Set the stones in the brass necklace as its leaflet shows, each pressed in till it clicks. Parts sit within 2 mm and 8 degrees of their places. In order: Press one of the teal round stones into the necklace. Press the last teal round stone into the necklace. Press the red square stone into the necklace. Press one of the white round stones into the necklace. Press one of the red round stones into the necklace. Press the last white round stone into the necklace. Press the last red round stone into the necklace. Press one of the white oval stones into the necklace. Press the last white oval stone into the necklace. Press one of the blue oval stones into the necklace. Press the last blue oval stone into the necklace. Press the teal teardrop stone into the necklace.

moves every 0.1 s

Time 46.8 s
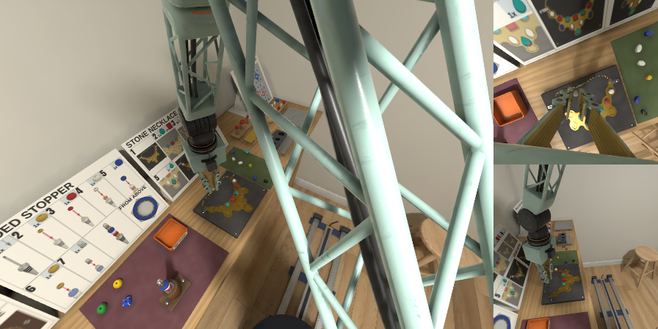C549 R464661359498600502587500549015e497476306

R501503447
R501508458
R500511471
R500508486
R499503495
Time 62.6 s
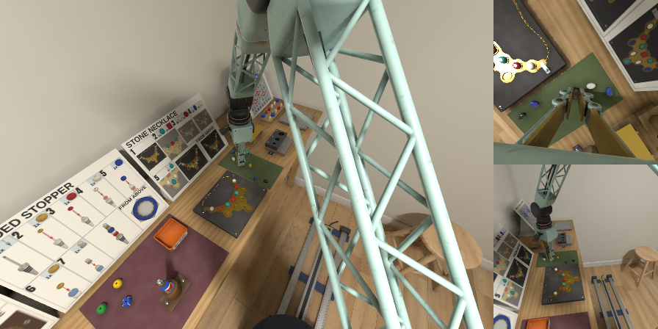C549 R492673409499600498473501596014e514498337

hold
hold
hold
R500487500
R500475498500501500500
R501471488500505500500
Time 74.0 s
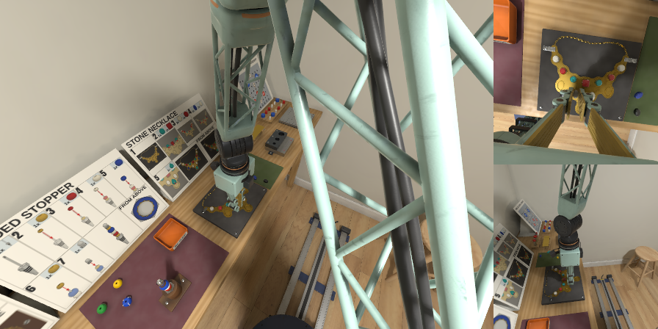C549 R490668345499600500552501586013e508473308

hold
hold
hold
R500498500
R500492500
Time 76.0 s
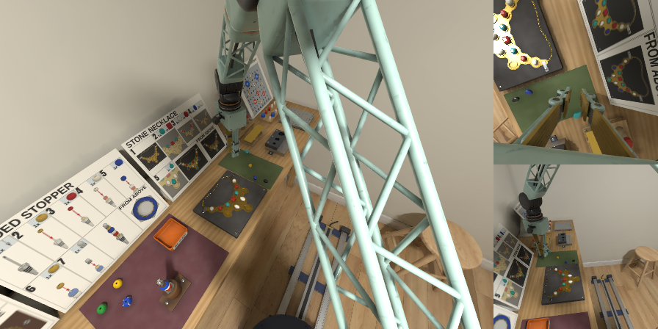C549 R483661418500600496444503583025e511497335

R495508545503481500500
R497511531503486501500
R499509516503493501500
hold
hold
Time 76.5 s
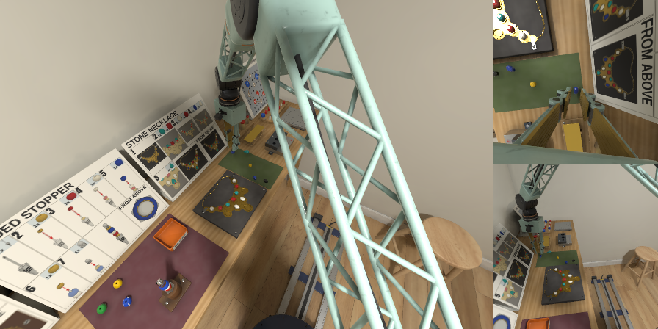C548 R482665429500600498431502572025e510508342

hold
R500512500501499500500
R500521500
R500522500
R500513500
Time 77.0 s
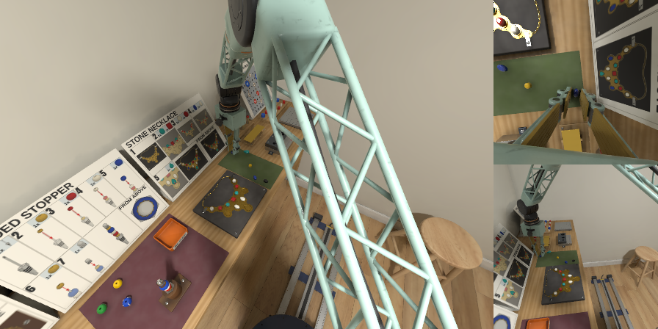C549 R482671428500600498430501572025e509511344

hold
R500502500
hold
R500500500500500500475
hold
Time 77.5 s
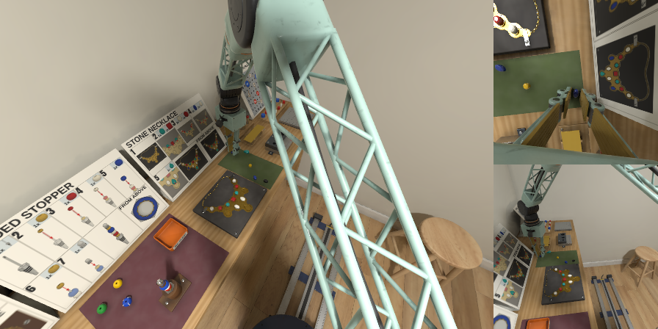C549 R482672429500600499430501572024e509511344

hold
hold
hold
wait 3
R500488500
R500476498500501500500
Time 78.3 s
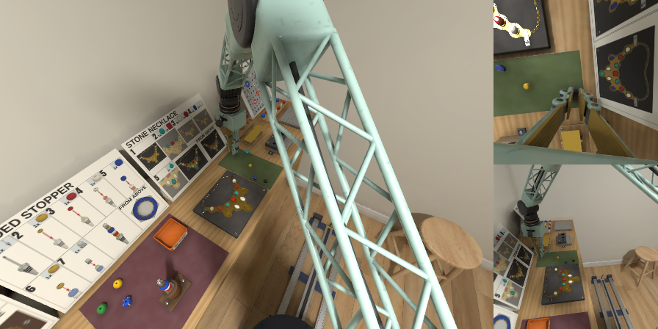C549 R482671428500600499430501572013e509510343

R503471489500506500500
R506479477500513500500
R509487464499522500500
R511492454499527500500
R512497450498529500500
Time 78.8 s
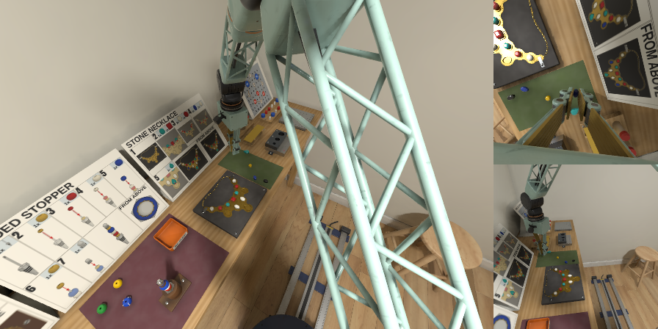C549 R485661415499600501454499589013e512495333

R513499449498530500500
R513499450497530500500
R513500449497530499500
R513500449497530499500
R513500449497530499500
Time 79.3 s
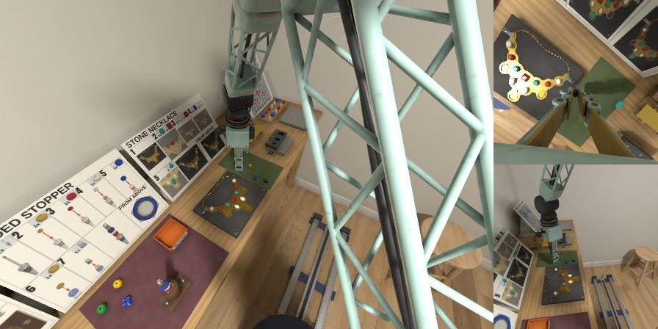C549 R492661389499600501507499600013e515481321

R513500450497530500500
R512503451497528500500
R509507461498523500500
R506510473498516500500
R503508486498508499500
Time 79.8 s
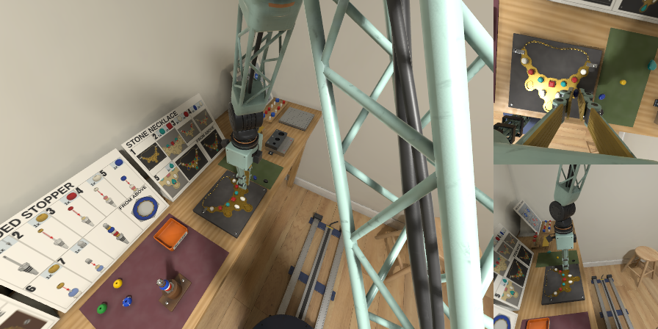C548 R497663367498600501549500587013e517474314

hold
hold
R500500500499500500500
R500500500
hold
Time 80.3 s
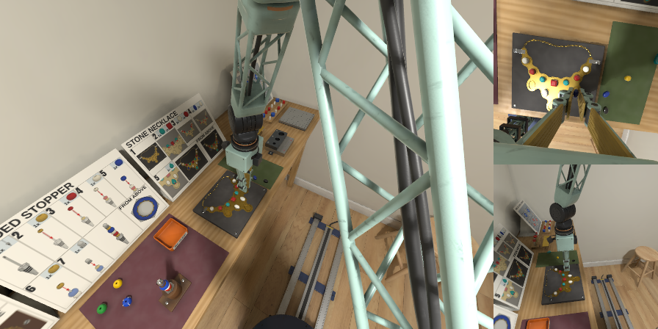C549 R498664366499600499551501586013e516475314

R500501501
R500505501
R500509500
R500510500
R500508500
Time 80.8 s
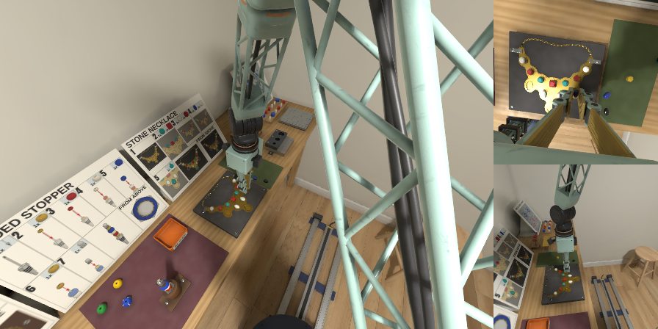C549 R498667366499600499551501586013e516477316

R500506500
R500505500
R500507500
R500509500
hold
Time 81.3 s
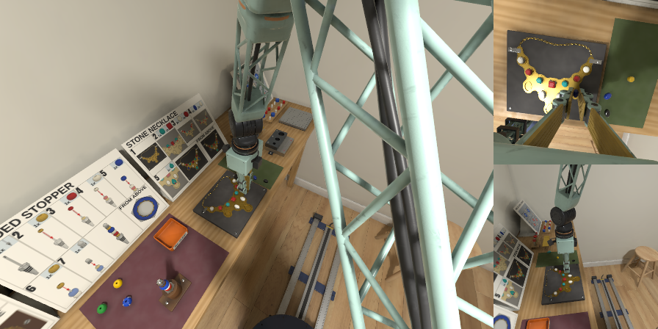C548 R498668366499600500551501586013e515478318

hold
hold
R500504500
R500501500500500500510
R500500500500500500506
hold
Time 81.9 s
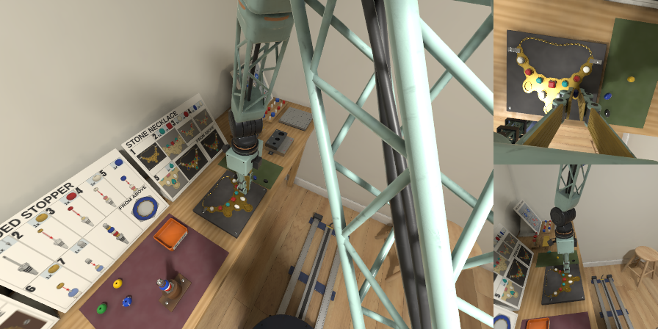C548 R498668366499600500551501586016e515478317

hold
R500499500
R500492500
R500485501500501500500
R504484507500507500500
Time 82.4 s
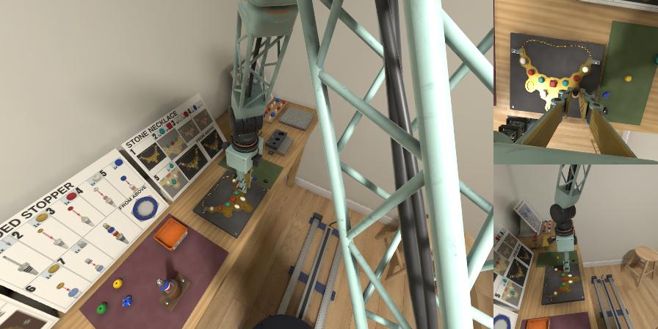C548 R498664366499600500553501585020e516476315

R509488515500515500500
R514493524500523500500
R517496529500529500500
R519500532500532500500
R519502530500531500500
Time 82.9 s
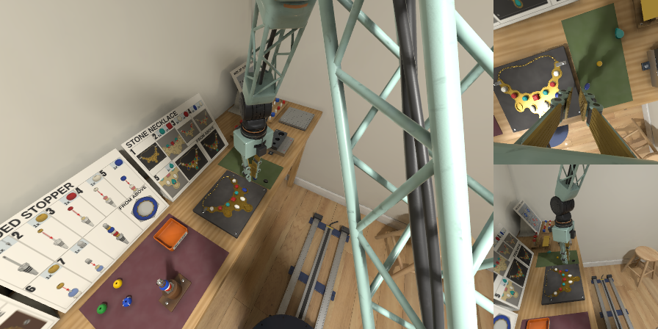C548 R506662380498600500586501552020e522477318

R515507525501525500500
R510510517501517499500
R505508509501508499500
hold
hold
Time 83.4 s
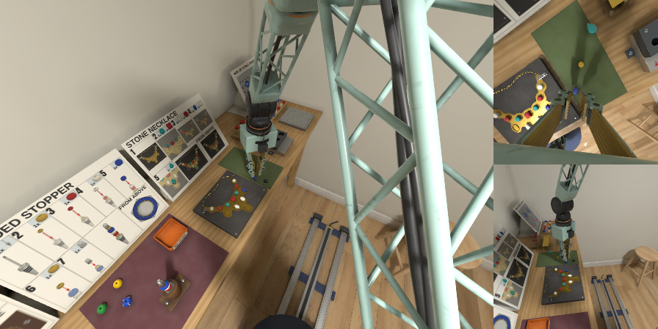C549 R510665386499600499595501532020e525481324

R500500499501500500500
hold
R500500500
R499502500
R500511500
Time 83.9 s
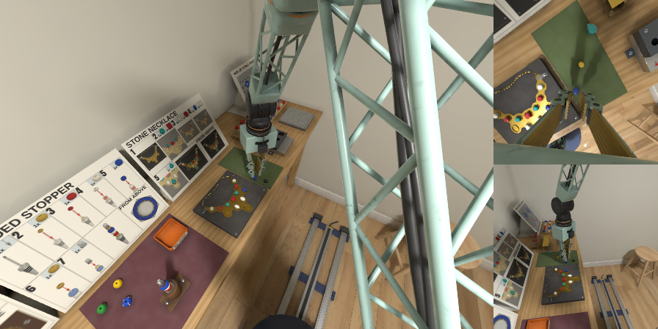C548 R509665386499600500595501532020e525481324

R500521500
R500521501
R500513500
hold
R500501500
